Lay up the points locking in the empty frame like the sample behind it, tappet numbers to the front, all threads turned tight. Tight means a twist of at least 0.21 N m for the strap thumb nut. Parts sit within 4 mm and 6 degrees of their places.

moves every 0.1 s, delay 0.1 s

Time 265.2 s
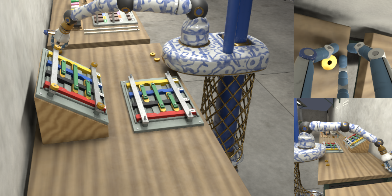C530 R370693716451581534516470594019t500482647i515509647m485508647e474616670

R503501498499500498500
R509500494497500496500
R514500490496500494500
R518500487495500493500
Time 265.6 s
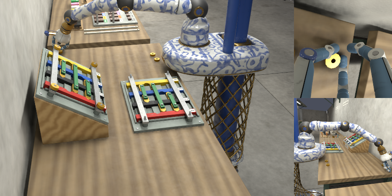C530 R374693714455584531515473595018t500483646i515509647m485509647e474613669

R521500485495499492500
R522500485495499492500t500498500
R522500485494500491500
R522500485494500491500
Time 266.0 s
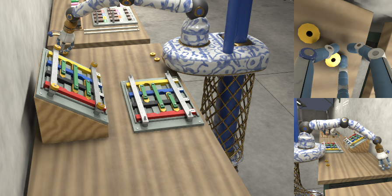C530 R382694708464590525512478597018t500483646i515509647m485509647e475607666

R522500485495500492500
R522500485495500492500
R522500485495500492500m499500500
R519500487495500492500t500500501
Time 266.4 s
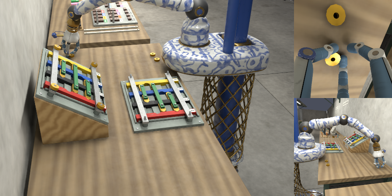C530 R392694701475595517510485598019t500482646i515509647m485509646e477601664

R516500489496500494500
R511500493497500496500t500501500
R506499496
R500498500
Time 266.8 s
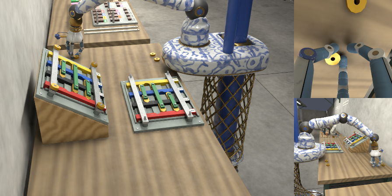C530 R398694697482598512509489599019t500483647i515509647m485509647e478597663

R497496502500500499500
R497491502
R498487502
R499485501
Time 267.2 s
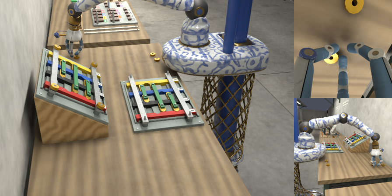C530 R397691698483598512509489599019t500483647i515509647m485509647e478596664

R500487501
R500492500
hold
hold
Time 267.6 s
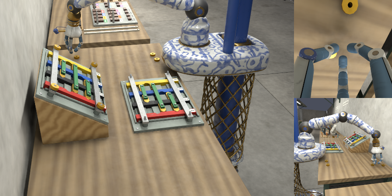C530 R397687698483598512509489599019t500483647i515509647m485509647e479595664

hold
R501500500499501499500t500494500i505503500m496503500
R502499498498503498500t500489500i510506500m491505500
R505498496495508496500t500489500m491505500
R508496494493512493500t500494500
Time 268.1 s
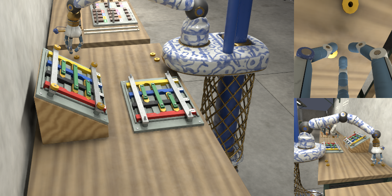C530 R398687697484598511510490599028t500477647i519511647m481511646e479595665

R510496493492514491500
R509497493493513491500
R506498495495509494500
R503499497497505497500
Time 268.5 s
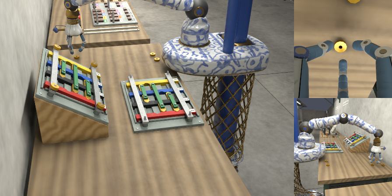C530 R402686694498600502530499595041t500471647i525515647m475514647e477599668

R502500499499502498500
hold
hold
R501504500
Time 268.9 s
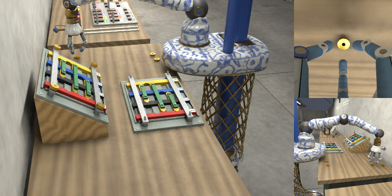C530 R403686693500600500533500594041t500471647i525515647m475514647e477600669

R502509500
R501511500
R501511501
R501511501
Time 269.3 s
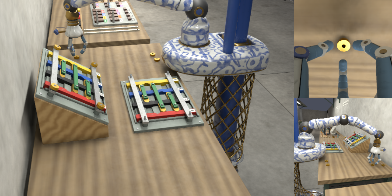C530 R403689693500600500533500594041t500471647i525515647m475514647e476601669

R500512500
R500510500
R500508500
hold
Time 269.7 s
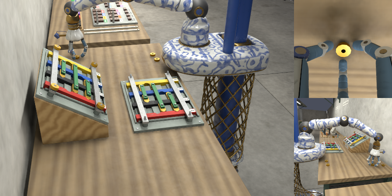C530 R403694694500600500533500594041t500471647i525515647m475514647e476604669

hold
Rt500503500i497498500m502499500
Rt500505500i495497500m504498500
Rt500505500
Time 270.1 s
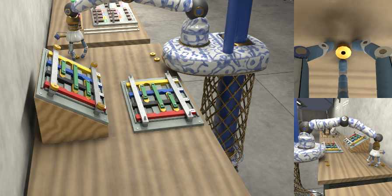C530 R403695693500600500533500594037t500474647i523513647m477514647e476604669

Rt500505500i495497500m504498500
Rt500505500i495497500m504497500
Rt500505500i495497500m504497500
Rt500505500i499499500m504497500
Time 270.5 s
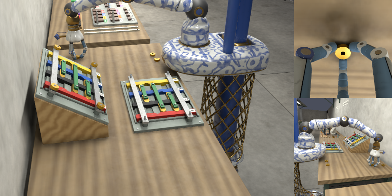C530 R403695693500600500533500594026t500480647i518511647m481511647e476604669

Rt500503499i496497498m503498499
R500500500500501500500t500509495i488493493m511494494
Rt500512494i483490491m515491492
Ri485491492
